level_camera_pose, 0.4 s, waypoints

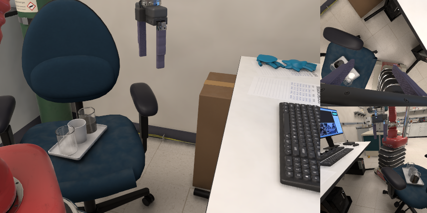R -28 305 906, 0 100 0, 46 0 -89, 119. Camera 1247, 0 47 88, 100 -1 0
R493576476500600500546500411119

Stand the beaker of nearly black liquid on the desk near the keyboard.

R460587488509599508568500426104
